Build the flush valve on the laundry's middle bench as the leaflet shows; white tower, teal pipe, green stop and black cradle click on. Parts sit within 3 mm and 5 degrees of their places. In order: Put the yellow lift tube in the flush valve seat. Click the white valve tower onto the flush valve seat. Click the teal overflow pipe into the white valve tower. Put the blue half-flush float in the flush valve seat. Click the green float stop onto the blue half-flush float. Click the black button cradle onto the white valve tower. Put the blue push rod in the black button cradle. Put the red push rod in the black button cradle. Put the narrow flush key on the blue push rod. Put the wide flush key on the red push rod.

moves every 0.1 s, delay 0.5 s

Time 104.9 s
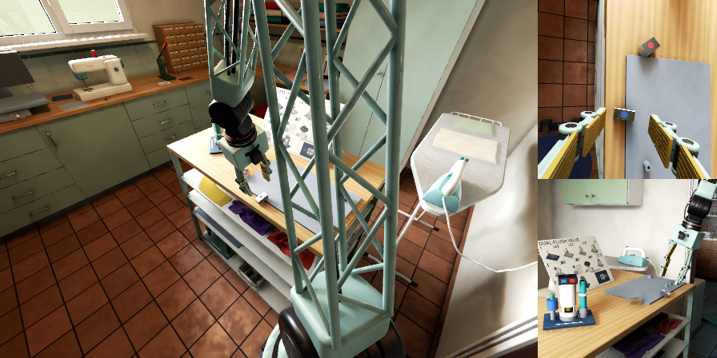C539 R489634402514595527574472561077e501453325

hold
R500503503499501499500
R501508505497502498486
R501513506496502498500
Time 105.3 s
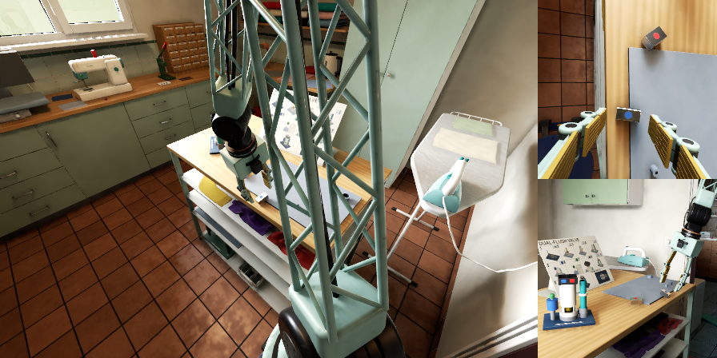C539 R490643401516595526575471559077e498456333

R502514505497502498500
R502513504
R502512503499500499500
R502508501
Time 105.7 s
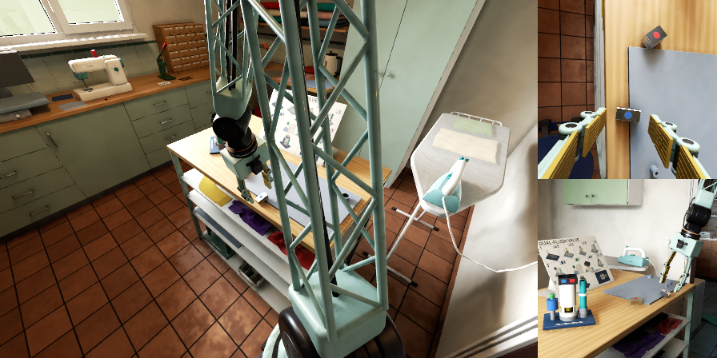C539 R490643401516595526575471559077e497456334

R501505501
R501502500
hold
hold
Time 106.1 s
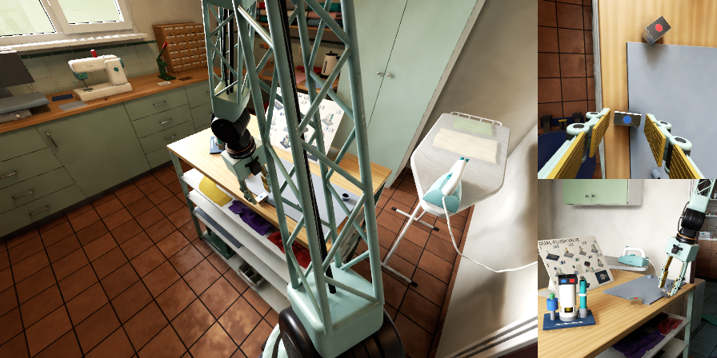C539 R491649404520596520576472558063e494461342

hold
R500500500500500500460
R500500500500500500460
R500500500500500500460
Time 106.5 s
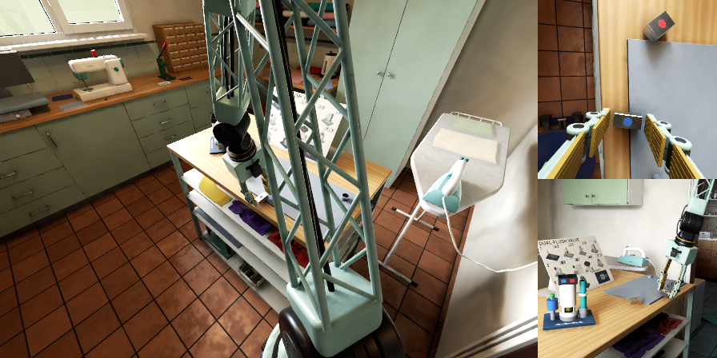C539 R491652404520596520576472559063e493462345

R500500500500500500460
R500500500500500500490
R500500500500500500490
R500500500500500500490
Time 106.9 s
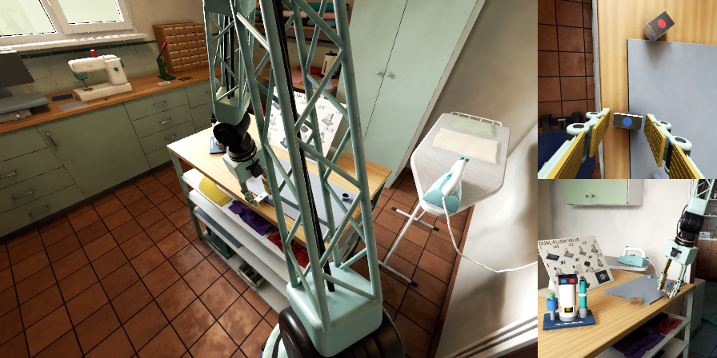C539 R491652404520596520576472559061e493462345

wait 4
R500490500
R500479501
R498466504500501501500
R495460510499502501500
R492456516498503501500
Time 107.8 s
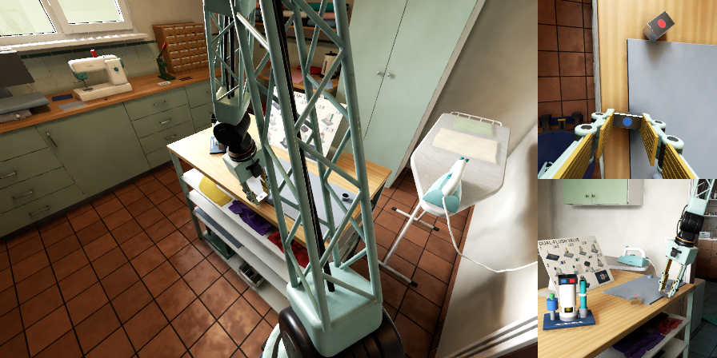C539 R491652404520596520576472559047e493462345

R488458524498504501500
R484461532498505501500
R481466537498505501500
R480471541499505502500
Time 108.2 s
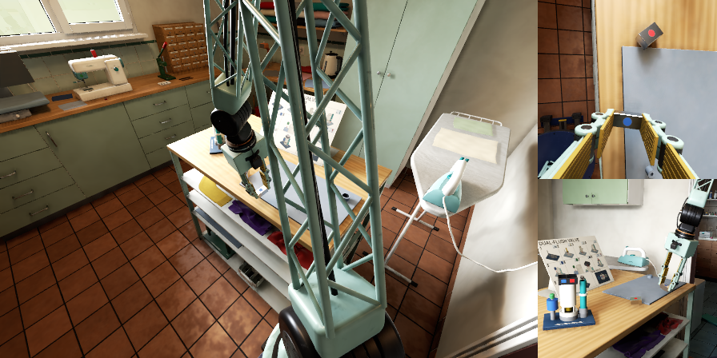C539 R491641406519596520577472558047e497458337

R479474543499505502500
R479478544499505502500
R477481546500505502500
R477484547500505503500
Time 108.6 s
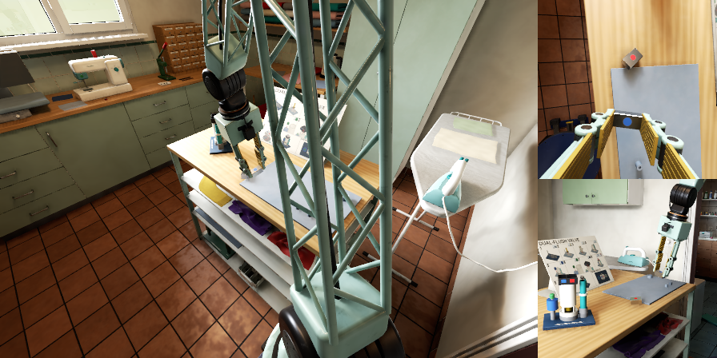C539 R486625414518597517580475555047e501454329

R476486548500505503500
R476488548500505503500
R476490548500505503500
R476492549500505503500
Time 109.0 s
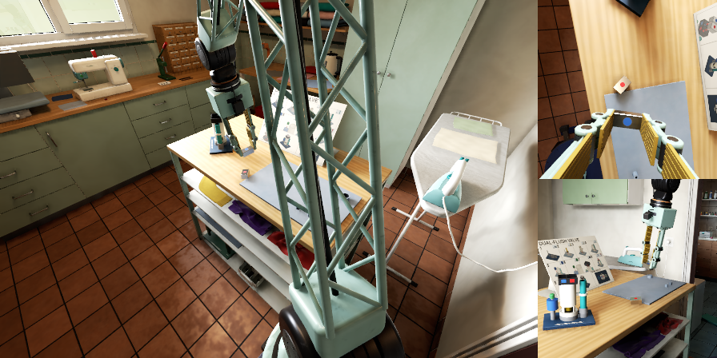C539 R476612434517598511585480549047e499457336

R476493549500505503500
R476494549501505503500
R476496549501505503500
R476498549501506503500
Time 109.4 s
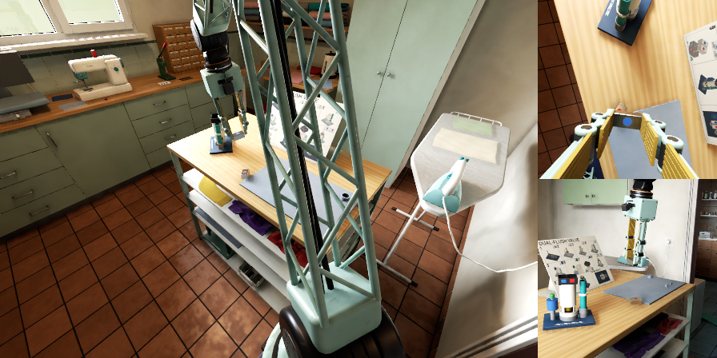C539 R466606454514599507589484542047e494465350

R476499550501506503500
R476499550501505504500
R476501549501505504500
R478503546501505503500
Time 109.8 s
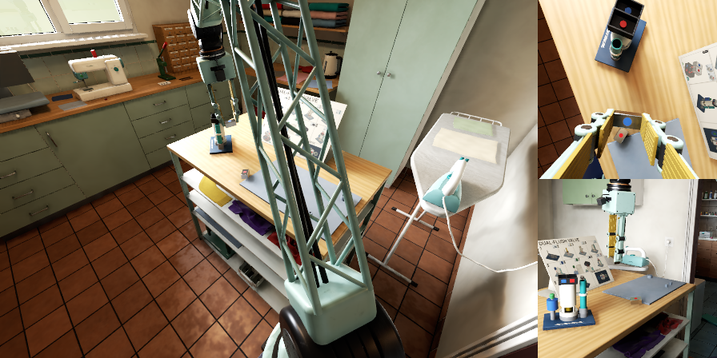C539 R456602474511599504593489536047e488476366

R479504543501505503500
R481505539501505503500
R484506535501505503500
R486508530500504503500
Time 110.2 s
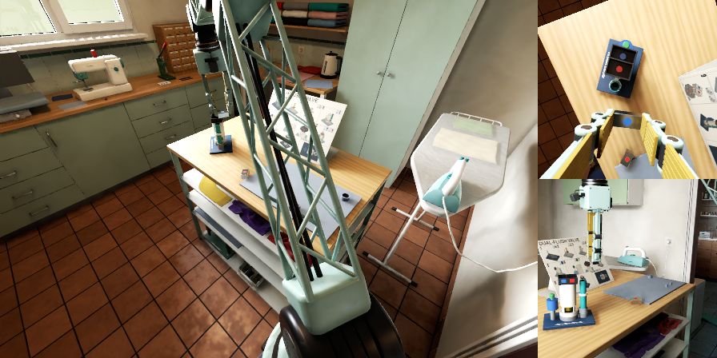C539 R447600492508600502595492529047e482493383

R489512523500504503500
R493516515
R497514507
R499509503501501500500
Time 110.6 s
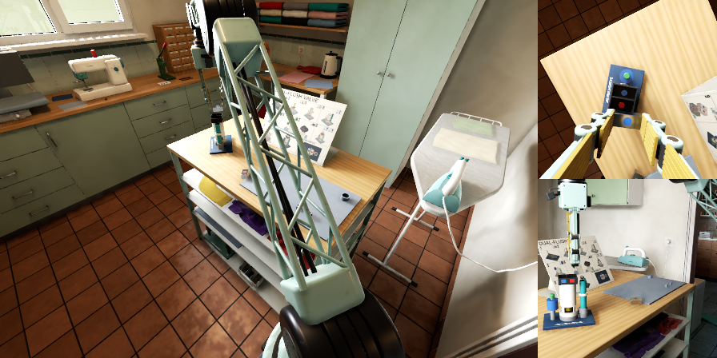C539 R437600512503600500598497522047e477514399

hold
hold
hold
R499501499504500498500
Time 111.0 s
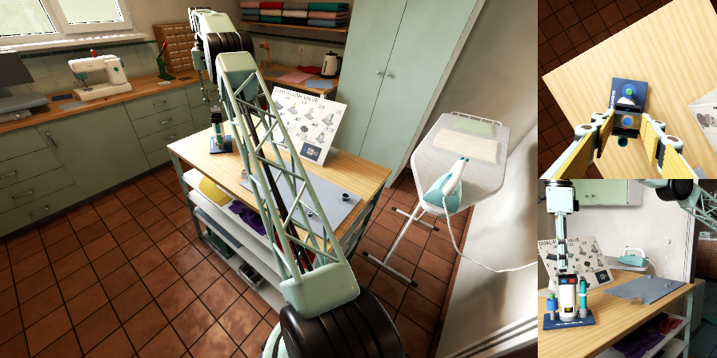C539 R433605520500600499598500517047e474534410

R499502498508500497500
R499501497511500496500
R500502497512500496500
R500503498
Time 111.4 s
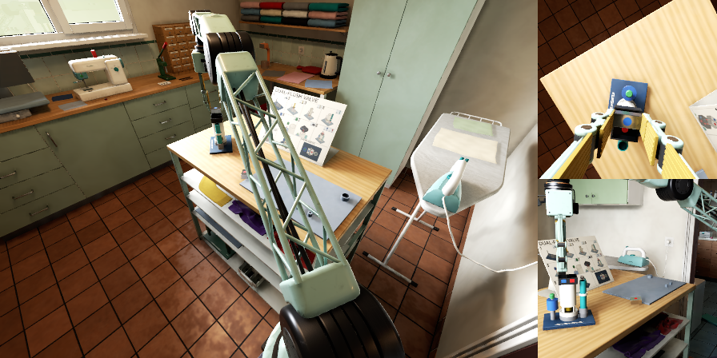C539 R433606520500600500599500517047e474534410

R500503498504500499500
R500504499
R499502498499500500500
R499503501495500502500
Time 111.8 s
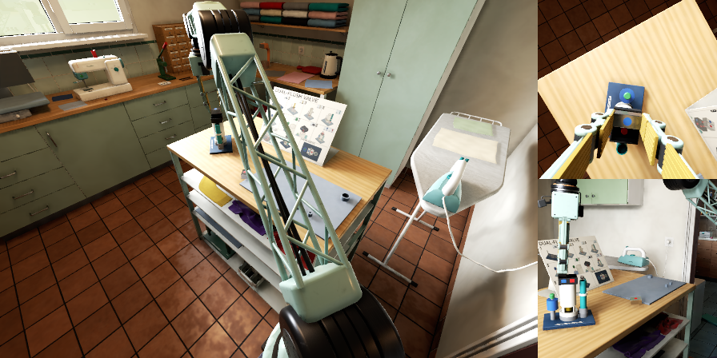C539 R433608519505599510599494516047e473522403

R500506504490500503500
R502508505488500504500
R502507504489500504500
R501506503493500503500
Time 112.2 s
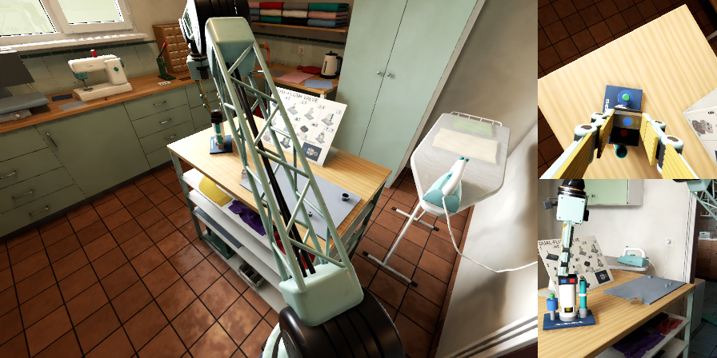C539 R432609518506599515598491516047e473514398

R500506501
hold
hold
hold
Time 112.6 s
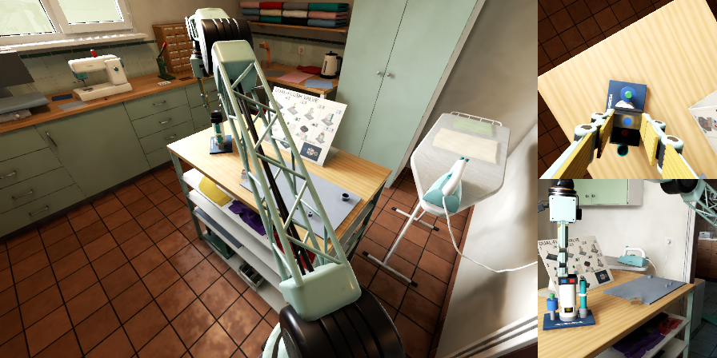C539 R433611520502600503599497516047e473527406

R500501500500500500516
hold
hold
R500499500
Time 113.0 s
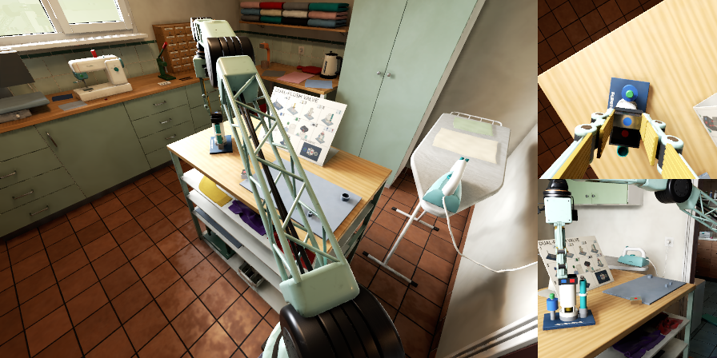C539 R433612520501600498599500517047e473536411

hold
hold
hold
R500490500
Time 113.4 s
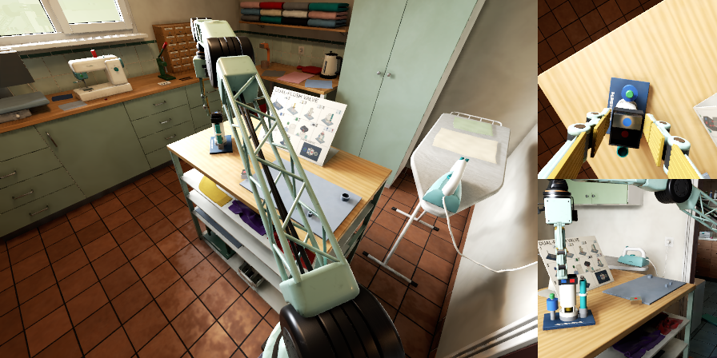C539 R433613520501600498599500517060e473536411

R501480498500499500500
R505479491500493501500
R509487482499487501514
R515493473498484501500
R518496467498482501500
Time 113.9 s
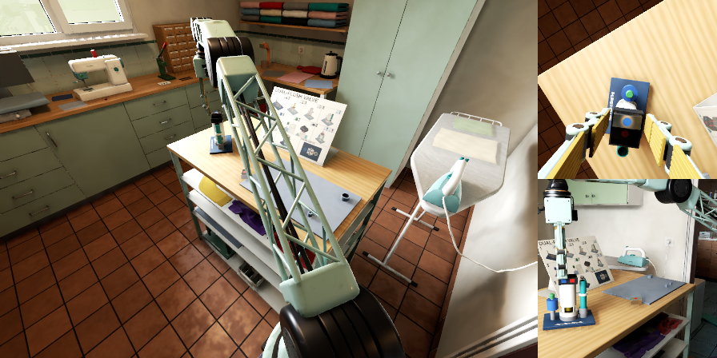C539 R433612520501600498599500517063e473536411

R521497463498481501500
R521499462497481500500
R521502462497482500500
R521504462497482500500
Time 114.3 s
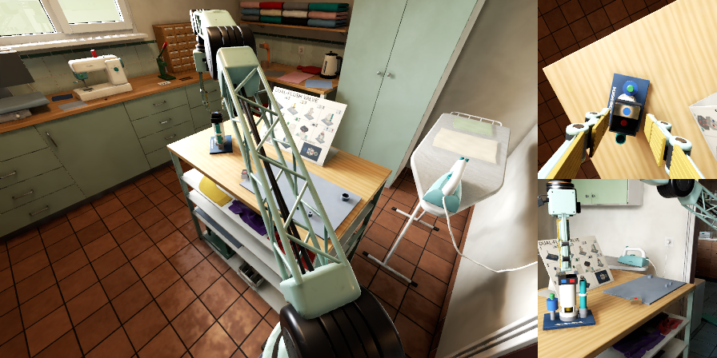C539 R435605516500600498597501526063e475528408

R521504461497481499500
R520506462496481499500
R520508461496481499500
R521511461496481499500
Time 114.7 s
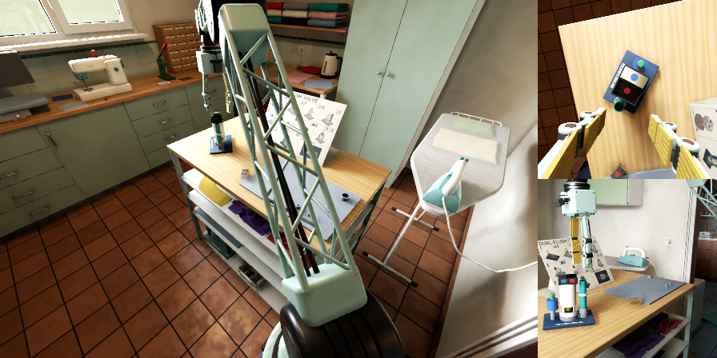C539 R443605501500600495585503552077e482506395

R521513461496482498500
R521516463496482498500
R520520463496481498500
R519524463496481498500
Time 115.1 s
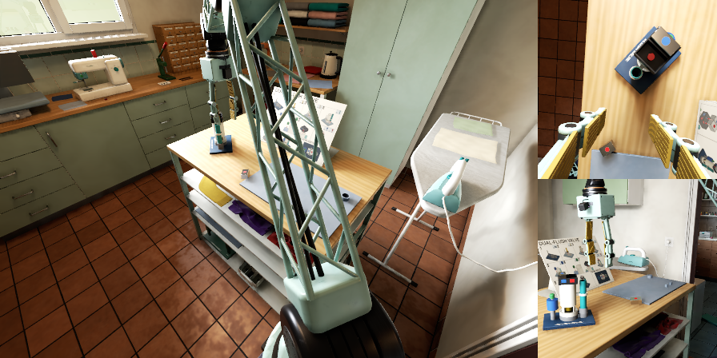C539 R452607485501600493568505573077e487491383

R518531465497482498500
R517537469497483498500
R513540477497486498500
R508538485498491498500
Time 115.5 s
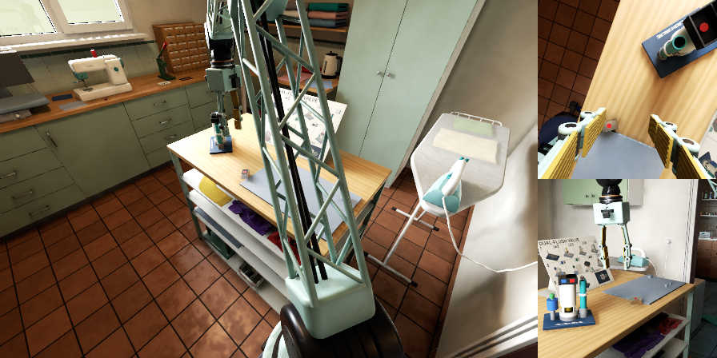C539 R461613468505599490545507589077e491482374

R504532492499495499500
R502525497499497499500
R501515499
R500509499500500500500
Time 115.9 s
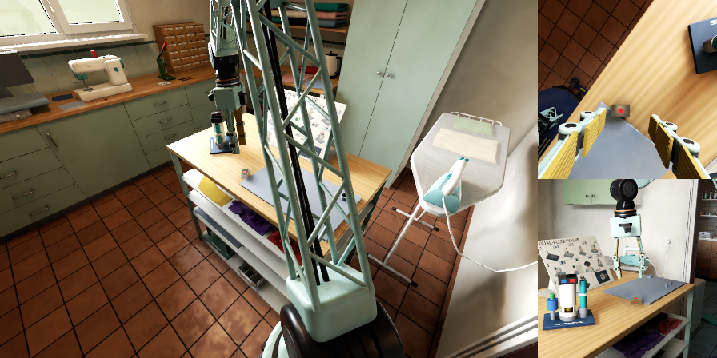C539 R468624455509599489522509597077e492478369

R500504499
hold
R500500500
hold
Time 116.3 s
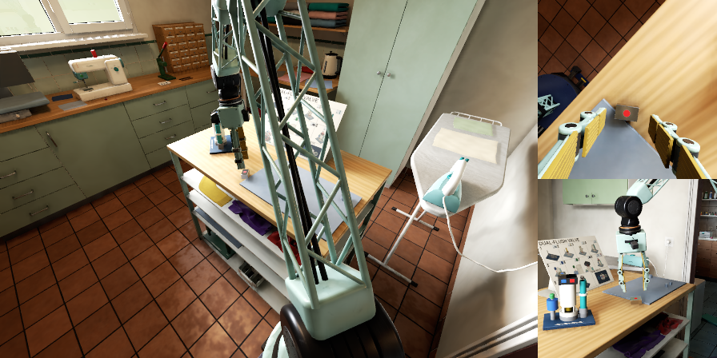C539 R471641449512598488509511599077e490482373

R501501500500500500486
R501509498501500500500
R502517496
R502519496
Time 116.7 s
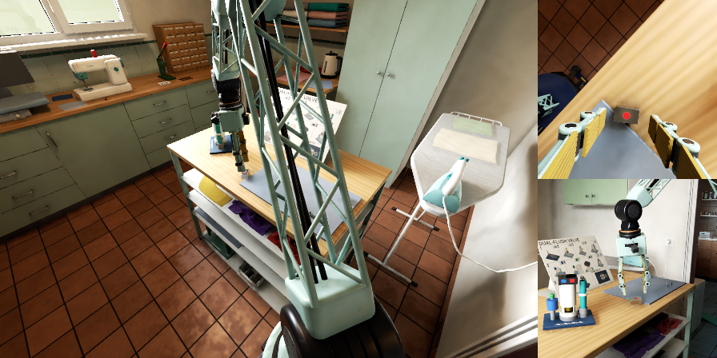C539 R471643448512598488509511599077e490483374

R502515498
R502511498
R501507499
R501503500
R500501500
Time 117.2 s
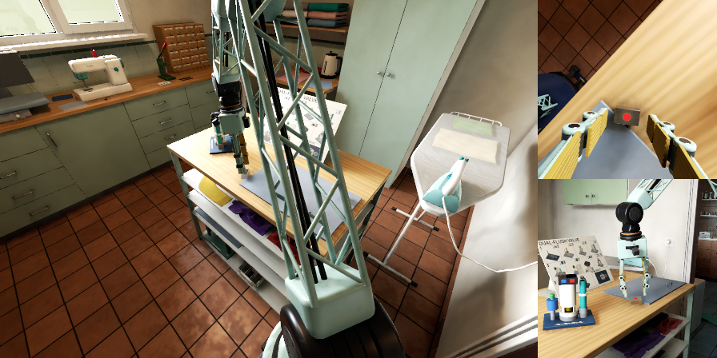C539 R471646448512599488509511599071e490483375

hold
hold
R500500500500500500460
R500500500500500500460
